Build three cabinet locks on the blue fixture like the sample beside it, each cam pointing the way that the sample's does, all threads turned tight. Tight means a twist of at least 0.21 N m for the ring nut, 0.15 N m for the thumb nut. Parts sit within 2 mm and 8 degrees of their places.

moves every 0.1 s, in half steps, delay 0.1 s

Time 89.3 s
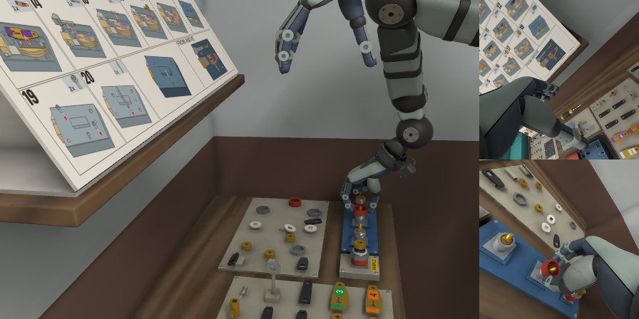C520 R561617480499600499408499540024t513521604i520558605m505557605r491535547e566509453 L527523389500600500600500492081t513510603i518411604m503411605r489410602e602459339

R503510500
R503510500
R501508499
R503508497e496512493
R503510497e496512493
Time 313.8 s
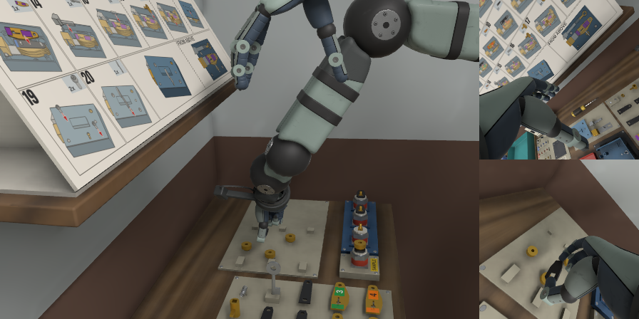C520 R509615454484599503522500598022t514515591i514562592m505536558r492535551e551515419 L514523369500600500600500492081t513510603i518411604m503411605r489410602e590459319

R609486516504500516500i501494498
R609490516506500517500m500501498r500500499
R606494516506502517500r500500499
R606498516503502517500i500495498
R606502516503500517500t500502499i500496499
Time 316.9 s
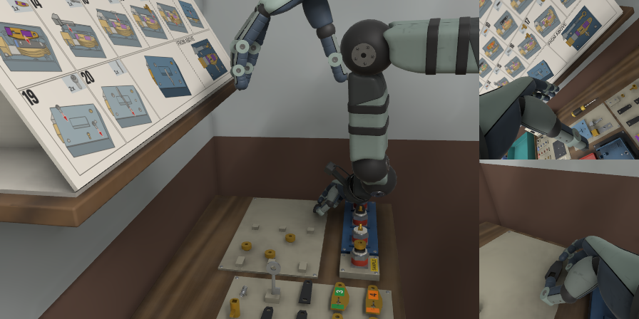C520 R540624498432572516524500597022t514515591i514561592m505536557r492535550e555527449 L514523369500600500600500492081t513510603i518411604m503411605r489410602e590459319

hold
hold
R503500500501500501500
R504504501
R504508501500500503500
R503508500
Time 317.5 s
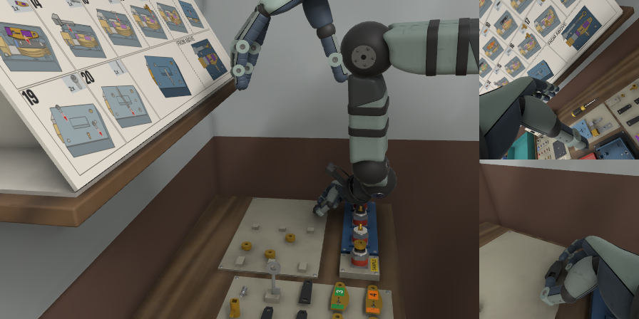C520 R540624498432571517524500597022t514515591i514561592m505536557r492535550e555528449 L514523369500600500600500492081t513510603i518411604m503411605r489410602e590459319

R503508500
R501506499
R501504499
R501498499
R501496499
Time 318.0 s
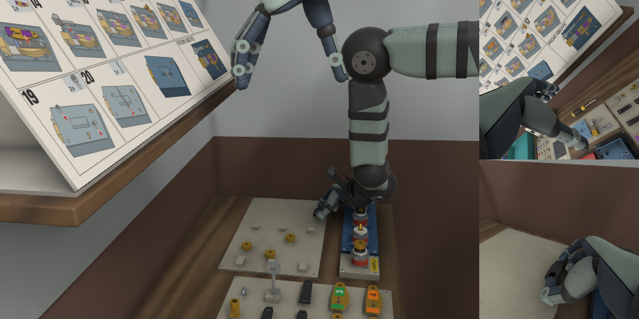C520 R540627499432571516524500597022t514515591i514561592m505536557r492535550e556530449 L514523369500600500600500492081t513510603i518411604m503411605r489410602e590459319

hold
hold
R501498499501500501500
hold
hold
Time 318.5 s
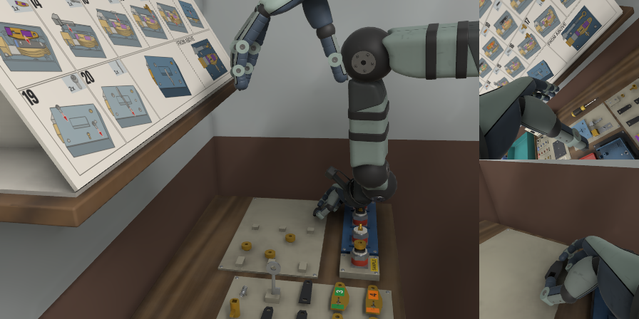C520 R540627499431571517524500597022t514515591i514561592m505536557r492535550e556530449 L514523369500600500600500492081t513510603i518411604m503411605r489410602e590459319

R501498499t500501499i501497499
Rt500501500i500499500
Rt500499500i500501500
hold
Rt500498500i500502500
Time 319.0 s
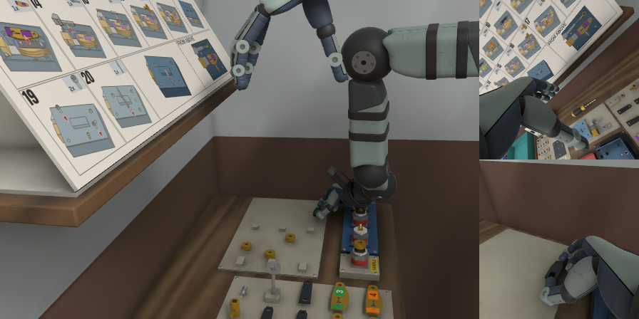C520 R540627499431571517524500597022t514515591i514562592m505536557r492535550e556530449 L514523369500600500600500492081t513510603i518411604m503411605r489410602e590459319

Rt499496500i499505500m500500502r500499502
Rt499493501i499508500m500500504r500499504
Rm500500504r500499504
Rm500500503
Rt500499500r500500502
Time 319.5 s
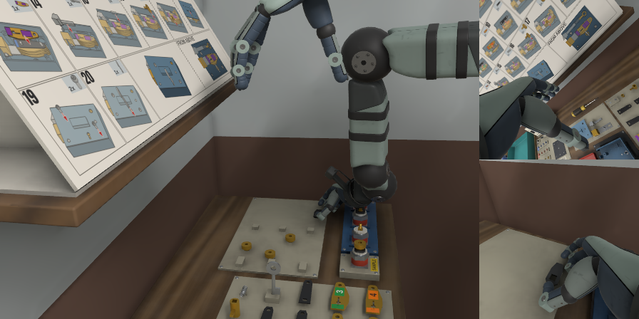C520 R540627499431571517524500597033t513508592i513570592m505536561r492534554e556530449 L514523369500600500600500492081t513510603i518411604m503411605r489410602e590459319

R500494497499500493500t500503498i500498499m500500501
R499486499495500477500t500503500
R497482500489500457500t500501499i500499499
R496484499483500438500t500501500i500499500
R493488499481500426500t500503499i500497499m500500499r500500499
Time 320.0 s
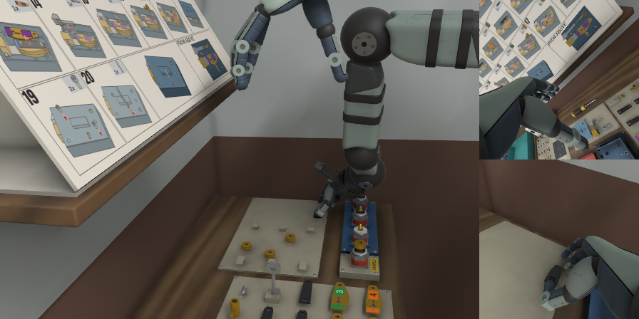C520 R540625499445582514524500597030t513510591i513568591m505536562r492534555e555522447 L514523369500600500600500492081t513510603i518411604m503411605r489410602e590459319

R496492499479500422500t500501499i500499500m500500501r499500500
R497494500479502419500r500500501
R497498500479502419500t500499500m500500501r500500501
R500498497482502436500
R503498494490502467500
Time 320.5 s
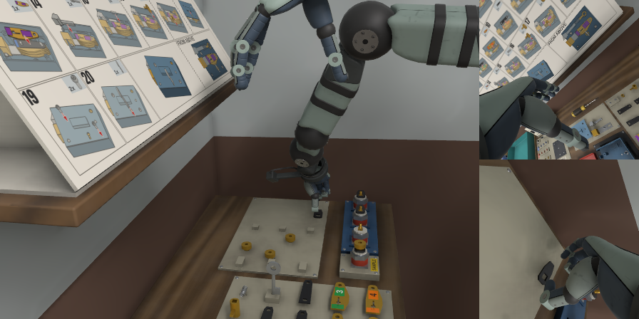C520 R540624499513599497524500597028t513511590i513567591m505536563r492534556e553520442 L514523369500600500600500492081t513510603i518411604m503411605r489410602e590459319

hold
hold
R504498499500500500500
hold
hold
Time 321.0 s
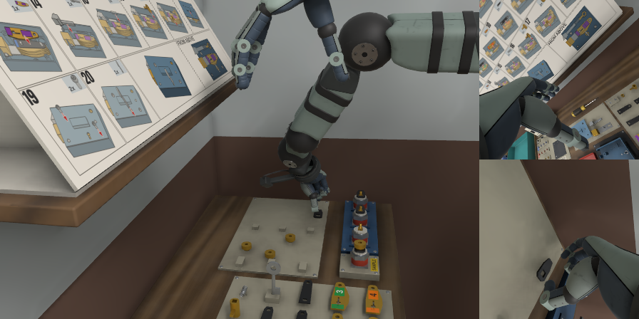C520 R540624498528596492525501597029t513511591i513567591m505536563r492534556e553524440 L514522369500600500600500492081t513510603i518411604m503411605r489410602e590459319

hold
hold
R506498497
hold
R504496499
